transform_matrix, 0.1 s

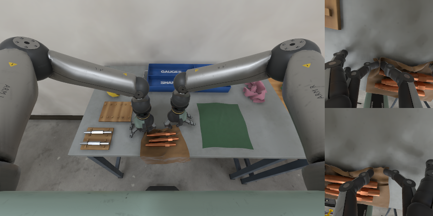R 480 -66 17, -2 3 -100, 28 -96 -4, 21, tips 0 -21 144, 23 102 129, 0 18 145, -23 102 129. L 453 86 17, -1 2 -100, 12 -99 -2, 0, tips 0 11 144, 23 -78 145, 0 -6 143, -23 -77 145. Base. Head 0 54. Camera 128 0 677, 58 0 -81, 0 -100 0
right matrix: 0.960 0.280 -0.017 0.480 0.280 -0.959 0.035 -0.066 -0.006 -0.038 -0.999 0.017; gripper: 0.021; thumb: 0.000 -0.021 0.144; index: 0.023 0.102 0.129; middle: 0.000 0.018 0.145; ring: -0.023 0.102 0.129
left matrix: 0.992 0.122 -0.012 0.453 0.122 -0.992 0.016 0.086 -0.010 -0.017 -1.000 0.017; gripper: 0.000; thumb: 0.000 0.011 0.144; index: 0.023 -0.078 0.145; middle: 0.000 -0.006 0.143; ring: -0.023 -0.077 0.145
base: 0.000 0.000 0.000
head: -0.001 0.949

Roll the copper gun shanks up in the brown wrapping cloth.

right matrix: 0.960 0.279 -0.018 0.479 0.280 -0.959 0.036 -0.064 -0.007 -0.040 -0.999 0.015; gripper: 0.000; thumb: 0.000 -0.007 0.139; index: 0.023 0.096 0.134; middle: 0.000 -0.001 0.137; ring: -0.023 0.095 0.136
left matrix: 0.992 0.122 -0.012 0.453 0.122 -0.992 0.017 0.086 -0.010 -0.018 -1.000 0.016; thumb: 0.000 0.000 0.138; middle: 0.000 0.008 0.137
head: -0.003 0.949
